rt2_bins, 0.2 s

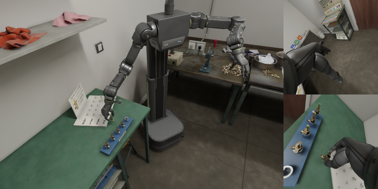R 267 -594 79, -6 21 -98, 30 -93 -22, 17, tips 12 19 104, 13 60 106, 6 37 55, -9 35 48, -18 35 44. L 524 221 316, 0 0 -100, -100 0 0, 81, tips 13 10 103, 18 -89 104, 3 -90 105, -11 -90 102, -24 -88 86. Base. Camera 1047 -675 880, -71 30 -64, 44 90 -6

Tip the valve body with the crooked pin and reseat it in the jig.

0 128 115 124 146 133 92 250 128 128 128 128 128 128 128 128 128 128 128 128 128 128 128 128 128 128 128 128 128 0 128 128 128 128 128 128 128 128 128 128 128 128 128 128 128 128 128 128
